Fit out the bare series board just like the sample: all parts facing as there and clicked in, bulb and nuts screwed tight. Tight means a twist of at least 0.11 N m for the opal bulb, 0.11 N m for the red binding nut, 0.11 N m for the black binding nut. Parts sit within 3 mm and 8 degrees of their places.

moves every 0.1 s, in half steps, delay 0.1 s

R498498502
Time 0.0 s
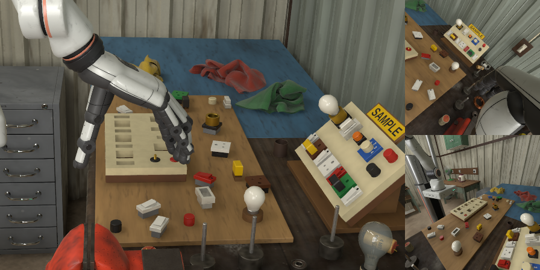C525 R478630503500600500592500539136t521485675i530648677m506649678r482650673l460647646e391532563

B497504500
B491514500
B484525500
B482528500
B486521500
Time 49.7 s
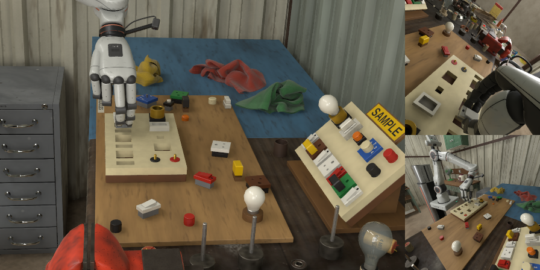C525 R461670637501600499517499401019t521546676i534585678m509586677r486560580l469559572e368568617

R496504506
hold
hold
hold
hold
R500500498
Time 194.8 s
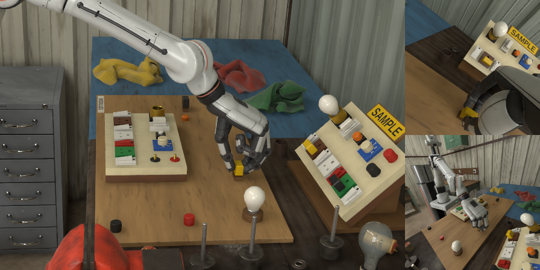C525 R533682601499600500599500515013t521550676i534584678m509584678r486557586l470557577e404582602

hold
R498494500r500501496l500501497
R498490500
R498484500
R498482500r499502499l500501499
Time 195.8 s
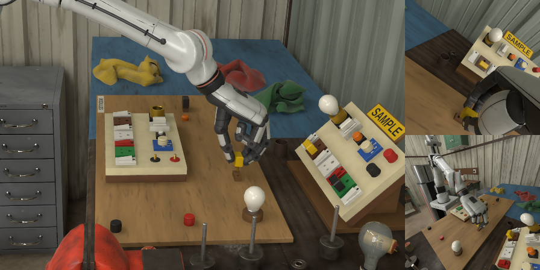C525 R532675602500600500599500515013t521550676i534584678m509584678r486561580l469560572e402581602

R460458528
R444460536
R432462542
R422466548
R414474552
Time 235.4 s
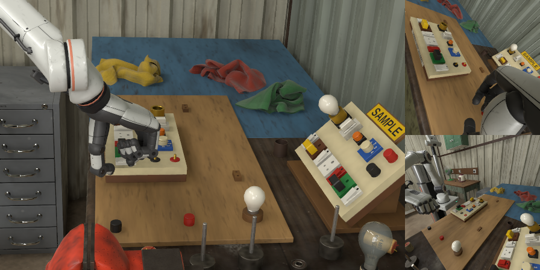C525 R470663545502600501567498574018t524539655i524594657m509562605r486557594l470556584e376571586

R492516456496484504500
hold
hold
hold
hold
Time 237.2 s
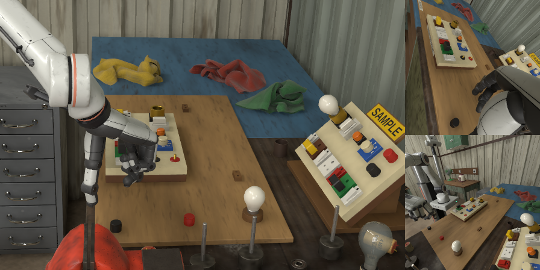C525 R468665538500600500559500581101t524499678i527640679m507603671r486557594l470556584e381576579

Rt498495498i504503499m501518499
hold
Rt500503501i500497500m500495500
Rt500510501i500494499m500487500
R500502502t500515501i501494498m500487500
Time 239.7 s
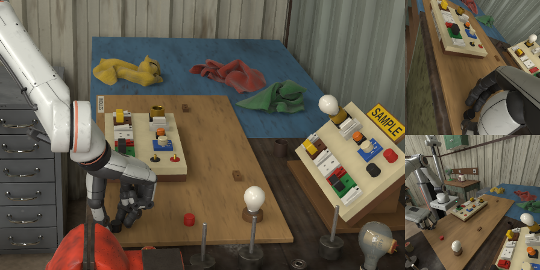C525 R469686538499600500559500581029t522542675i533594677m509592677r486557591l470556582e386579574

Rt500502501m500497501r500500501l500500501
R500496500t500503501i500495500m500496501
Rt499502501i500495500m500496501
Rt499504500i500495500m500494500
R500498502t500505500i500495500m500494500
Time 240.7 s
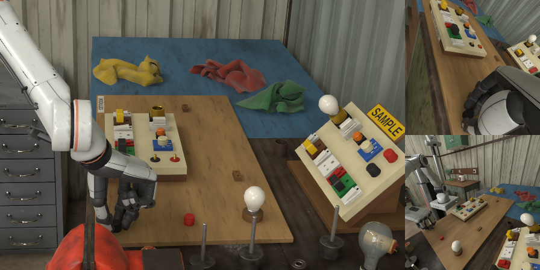C525 R469685538500600500559500581014t522547677i533584678m509581679r486557594l470556585e386579574

R500490508500498500500t501512497i499497498m500494497r499501498l501500498
R504490526500492500500t501517496i499495498m499492497r500500496l501501496
R510490546500484500500t501514496r500500496
R514488562500480500500i499493498r500500496l501501496
R516484572500476500500t500513496r500500496l501501497
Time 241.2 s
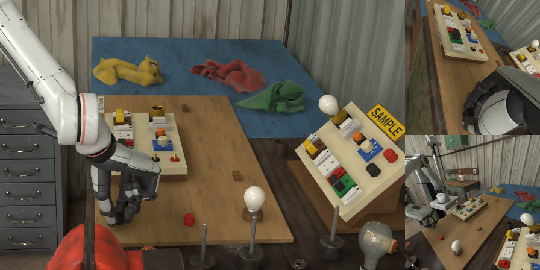C525 R470683543500600500554500584011t522550676i534583678m508580678r486557590l470556581e386578576

R518478586500472500500m500492496r500500496l500501497
R520470598500468500500t500515495i499492497m500491496r500501496l500500497
R524466606502464500500t501517495i498491497m500490496r500501496l500501497
R526464606502464500500r499501496l500501497
R526464604502464502500r499501497l500501497
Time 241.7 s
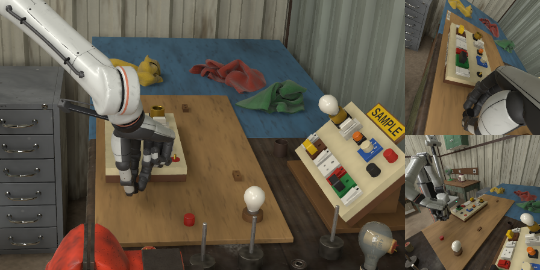C525 R476677567500600499528501596010t522550676i534583678m509580678r486558584l470558576e388577585

R526466602502464502500t500518494r499502498l500501497
R524472596502468500500
R520482584502472500500r500502498
R514492564504478500500
R510502542502486500500
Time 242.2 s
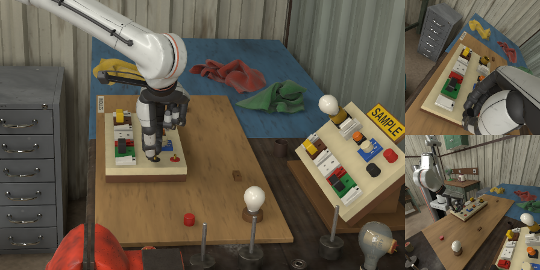C525 R483669593500600499497501600010t522550676i533583678m509580678r486560580l469559572e394578593

R504502520502494500500
hold
hold
hold
hold
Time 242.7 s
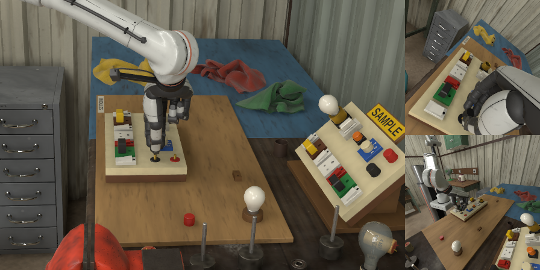C525 R484670599500600499490501600010t522550676i533583678m509580678r486560579l469559572e397579594

R498498498
hold
hold
hold
R498500500
R500504500
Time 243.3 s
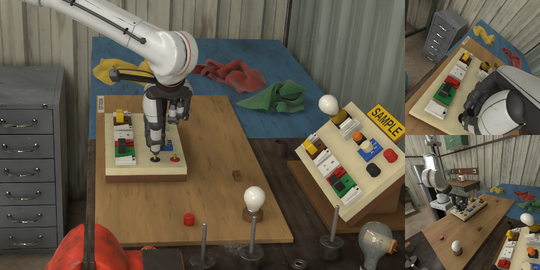C525 R484670599500600500491500600010t522550676i533583678m509580678r486560579l469559572e397579594

R500506500
R500506498t499517495r499501500
R498508498
R498508500
R498508500
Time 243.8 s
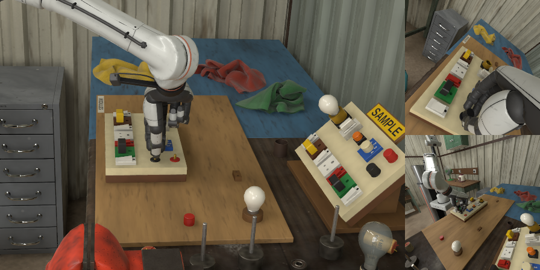C525 R484672599500600500491500600010t522550676i533583678m509580679r485561580l469559572e397579594

R498510500
hold
hold
hold
R498498498500518500500
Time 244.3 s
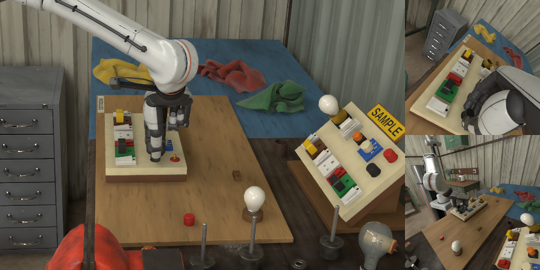C525 R484674599500600500491500600010t522549677i533582678m509579678r485561580l469559572e398580594

R498498498500542500500
R496498498498570498500
R496498500498590498500
R496498500500594498500
R496498500500592498500
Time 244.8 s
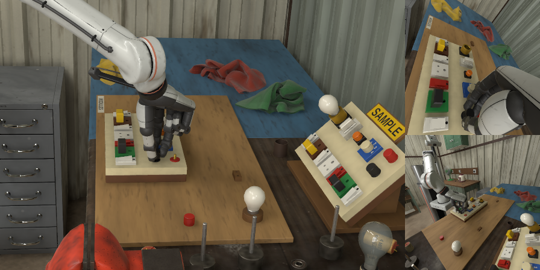C525 R484674599498600500546501589010t521549677i533582678m509579678r485561580l469559572e386573596

R494498500498582496500
R494496500498566496500
R496498500498558498500
R496498502498554498500
R496498502496546498500
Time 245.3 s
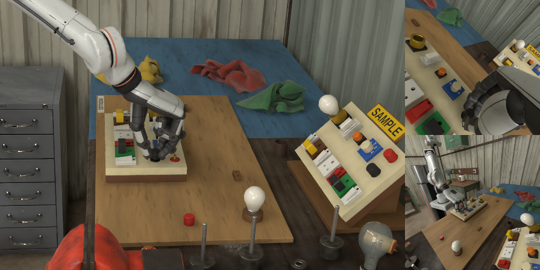C525 R484674598499600501591500541010t521550677i533582678m509580678r485561580l469559572e366567603

R496498500496538500500
R496498500498534500500
R496498500498534500500
R498498500498532500500
R498498502498532500500
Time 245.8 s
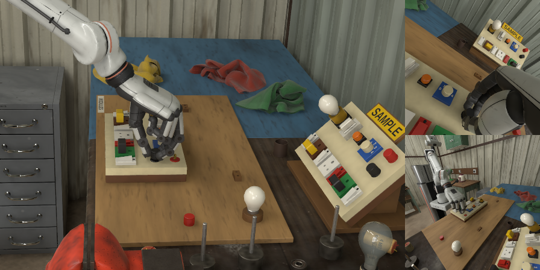C525 R483674598499600501600500506010t521550677i533583678m509580678r485561580l469559572e359566606

R498498502498534500500
R498498502500532500500
R498498502500532500500
R498498500498532500500
R498500502498532502500
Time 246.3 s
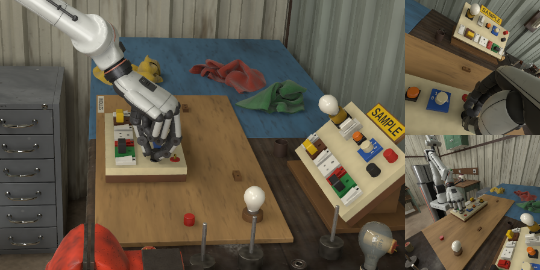C525 R483674599500600501597500475010t521550677i533583678m509580678r485561580l469559572e356566607

R498500502498534502500
R498500502498544502500
R498500502500554500500
R500500502500558500500
R500500502498568502500
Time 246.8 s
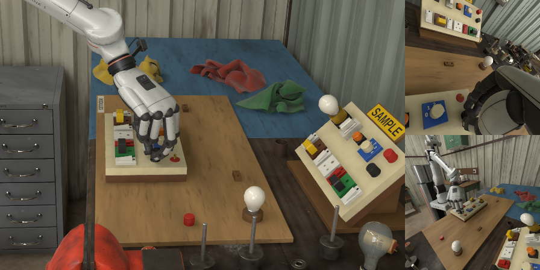C525 R483674599501600501578500438010t521550677i533583678m509580678r485561580l469559572e359566607

R500500502498584502500
R500498502500594502500
R500498502500598504500
R502498500500600504500
R502498500500600502500
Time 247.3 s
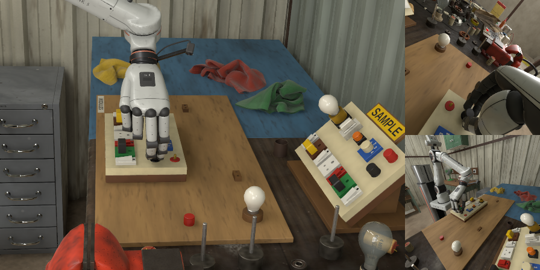C525 R483674599501600500507500400010t521549677i533582678m509579678r485561580l469559572e379570612

R502498500502604502500t502518494
R502500500502604502500
R500500498502602502500
R500498498502602502500
R502498498504582502500
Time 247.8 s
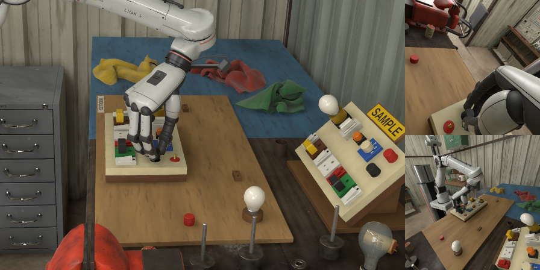C525 R484674600501600499421500438010t521549677i533582678m509579678r485561580l469559572e405583614

R500498498504540502500
R500498498502510500500
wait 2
Rt501510497i499496499m500495498
R500498498502498500500t500501500i500499500m500499500
R500498498502494500500t500499500i500501500m500501500
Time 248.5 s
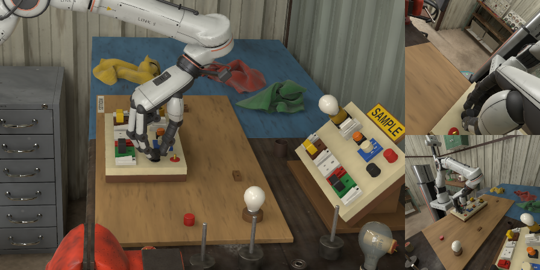C525 R484674600500600500407500462011t521549677i533582678m509579678r485561580l469559572e412589611

R500498498500490498500t500499500i500501500m500502500
R500500500500482498500t500498500i500502500m500502500
R500498500500470500500t500498500i500503500m500502500
R500498500500442500500t500493499i500509499m500511499r500499502l500499502
R498498500500414500500t500494500i500508500m500514499r500499505l501497508
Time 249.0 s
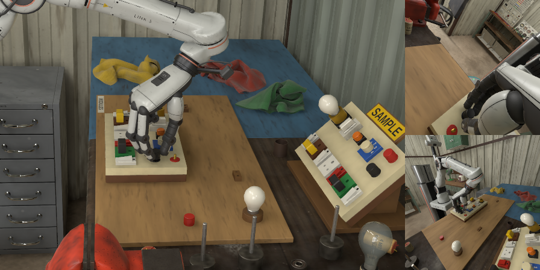C525 R484674600500600500417500445017t521545677i533586678m508583679r485561580l469559572e410587612

R496496500500400500500i500504500m500513499r501495507l500499506
R496496502500398498500t501499500m500503500r500498508l501499503
R498496502500398498500m500498500r500500505l501498504
R496496502498398498500m500496500r500501505l501498504
R496496500498402498500r500500503l501499505
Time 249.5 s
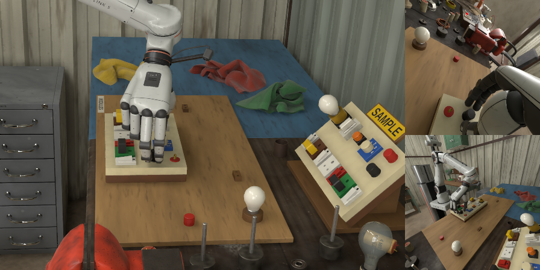C525 R484674599499600501496501400031t521541677i533592678m509594678r486558590l469555581e389574614

R496498500500404498500r500500503
R496498500502402498500r500500502
R496496500502406496500
R496496498502422496500
R498496498502444496500
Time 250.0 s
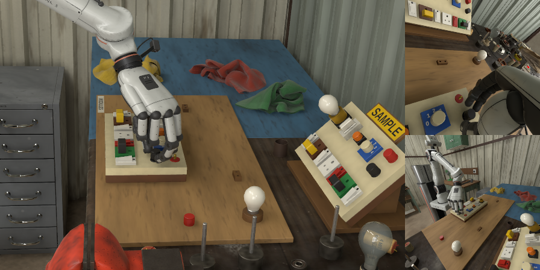C525 R484674599498600500577501436030t522541676i533592678m509592678r486558594l470555584e364567608

R498496498502456496500
R498498498502458498500
R498498498500460498500
R500498498500464498500
R500498498502466498500
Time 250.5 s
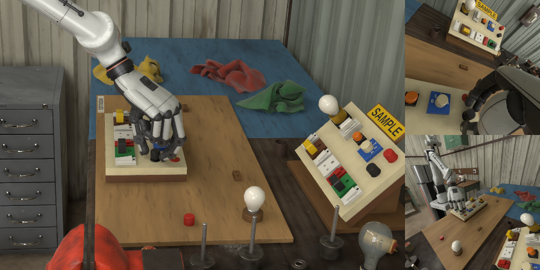C525 R484674599499600499596500473030t522541676i533592678m509592678r486558594l470555584e357566607

R500498498502468500500
R498498498502468500500
R500498498502468500500
R500500498502468500500
R500500500502464500500
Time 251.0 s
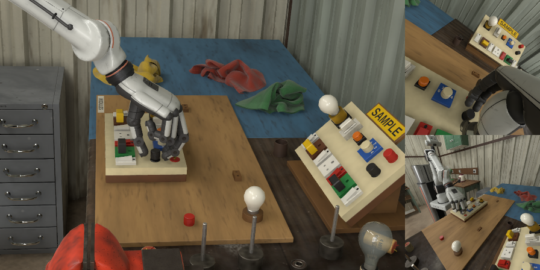C525 R484674599499600499600501505030t522541676i533592678m509592678r486558594l470555584e358566606

R500498500502462500500
R500498500504460500500
R500498500504460500500
R500498500502460500500
R500498500502450500500
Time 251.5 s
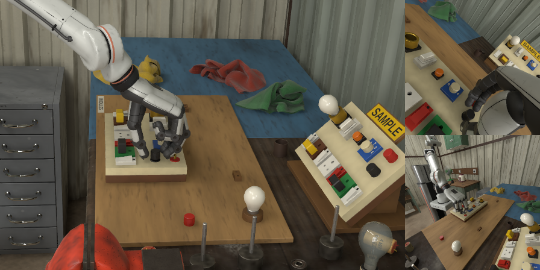C525 R484674599500600499591500541030t522541676i533592678m509592678r486558594l470555584e364567604

R500500498502436502500
R500500498502426502500
R498500500502416502500
R498500500502406502500
R500500498502402504500
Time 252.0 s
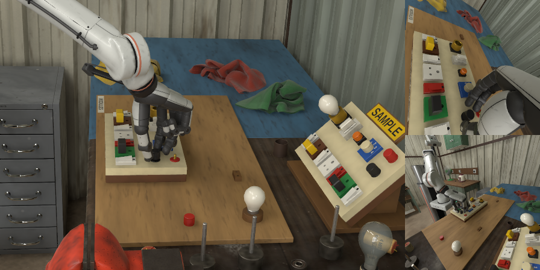C525 R484674599502600498545501589030t522541676i533592678m509592678r486558594l470555584e379570599

R500500498502408506500
R500500500502442506500
hold
hold
hold
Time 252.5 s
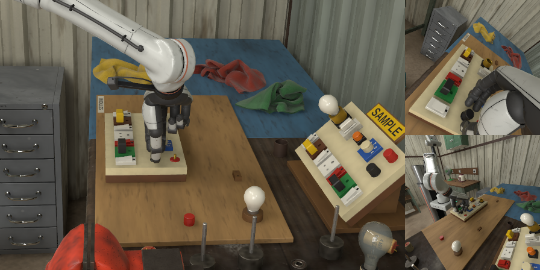C525 R484674599501600500492500600030t522540676i533592678m509592678r486558594l470555584e397579594

Rt500502500i500498500m500498500
R498498500t500504500i500496500m500496500
Rt500504500m500496500
Rt500504500i500496500m500496500
Rt500504500i500496500m500496500
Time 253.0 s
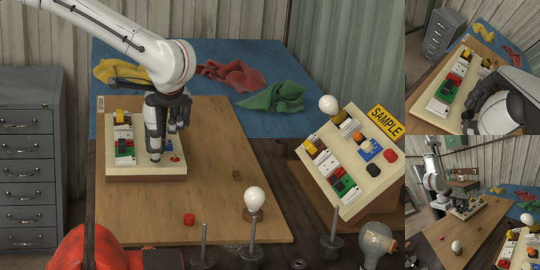C525 R484674599500600500493500600022t522544676i533588678m508588678r486558594l470555584e397579594

Rt500504500i500496500m500496500
Rt499499500i500496500m500496500
Ri500496500m500496500
Ri500496500m500496500
Ri500501500m500495500
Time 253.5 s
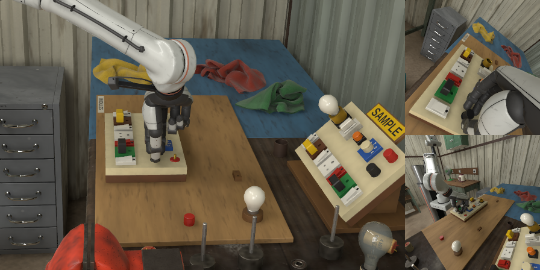C525 R484674599500600500493500600016t521545677i534582678m508582678r486558594l470555584e397579594

Rt500505499i500499499m500499499
Rt501512497i499495498m500497498r500500496l500501497
Rt501514496i499493498m500496497l501501496
Rt501510498i499495499r500500496
Rt501511497i499494498m500495497r500500496l501501496
Rt501512497r500500496
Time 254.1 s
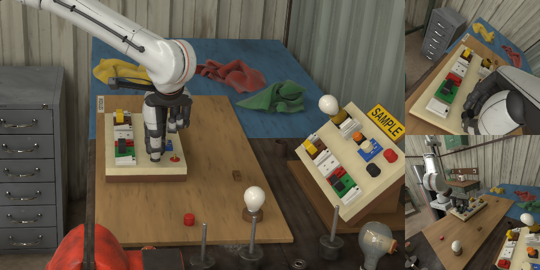C525 R484674599500600500493500600013t521547676i534581678m509581677r486558589l470556580e397579594

Rt501513497i499493498m500494498r500501496l501501497
Rt501513496r500501496l500501497
R498498500500502500500t501514496i498493498m500493498r500501496l500501497
R498500500500518500500r499501496l500501497
R498500500500540500500m499493497r499501497l500501497
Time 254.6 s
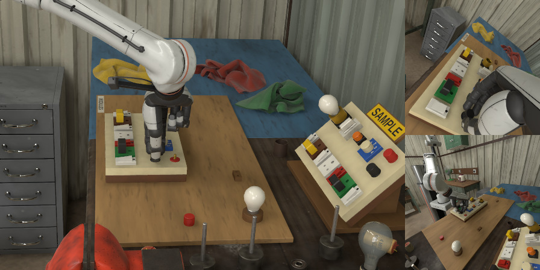C525 R484674599500600500495500600012t521547676i534581678m509581678r486559583l470558575e397579594

R498498500500568498500t502515495i498492497r499501497l500501498
R498498500500590498500t502517495i498491497m499492496r500502498
R496498500500596498500t503518495
R498498500498590496500
R498498502498578496500
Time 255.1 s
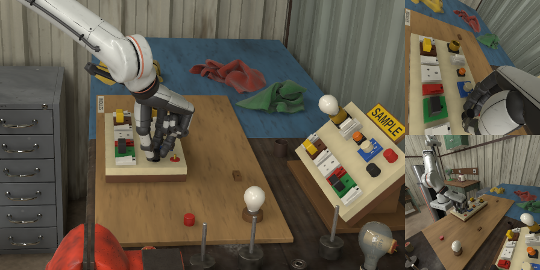C525 R484674599498600501562501578011t520548676i533581678m508580677r486561580l469559572e380571598

R498498502498566496500
R498498500498558496500
R498498500498552498500
R498498500498544498500
R498498500498536498500
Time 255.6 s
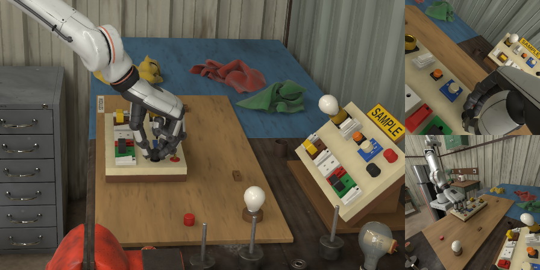C525 R484674599499600501595501531011t520548676i533581678m508580677r486561580l469559572e364567604

R498498502498534498500
R500500502498534500500
R500498502498532500500
R500498500498532500500
R500498500498532500500
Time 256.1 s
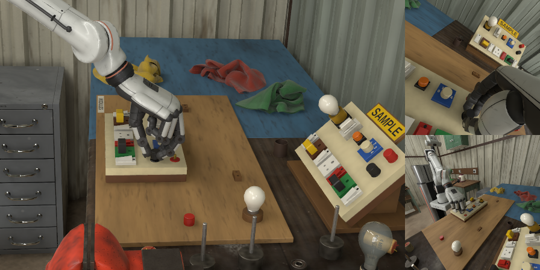C525 R484674599499600501600501499010t520549676i533581678m508580677r486561580l469559572e358566606

R498498502498532500500
R500498502498532500500
R500498500498532500500t505517495i498491497
R500498500498532500500
R500498500498534500500
